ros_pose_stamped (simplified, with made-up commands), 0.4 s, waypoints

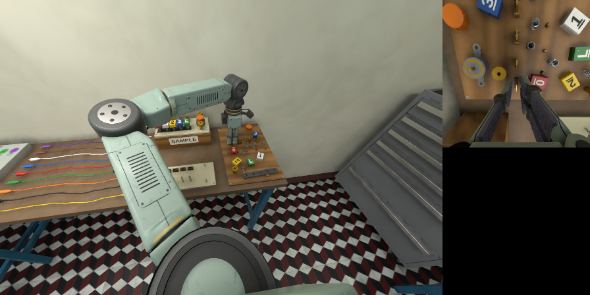R 727 -116 42, 0 0 -100, -100 -3 0, 16. Base. Head -7 47. Camera 235 -9 516, 68 -8 -73, -12 -99 0
pose: {position: {x: 0.7273, y: -0.1162, z: 0.0415}, orientation: {x: -0.717, y: 0.697, z: 0.000, w: 0.001}}
gripper: {position: 0.0156}
base: {forward: 0.0000, left: 0.0000, turn_left: 0.000}
head: {pan: -0.119, tilt: 0.819}

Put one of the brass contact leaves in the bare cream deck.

pose: {position: {x: 0.7271, y: -0.1163, z: 0.0377}, orientation: {x: -0.717, y: 0.697, z: -0.001, w: 0.001}}
base: {forward: -0.0001, left: 0.0002, turn_left: 0.000}
head: {pan: -0.119, tilt: 0.817}
